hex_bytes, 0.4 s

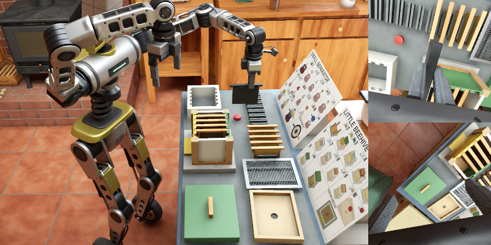R -74 570 984, 0 100 0, 51 0 86, 110. L 244 784 1251, 0 100 0, -1 0 -100, 13. Base. Camera 1877, -2 61 79, 100 4 0

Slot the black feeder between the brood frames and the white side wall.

800800800800800800000507BA87D6800800800FFD800800800
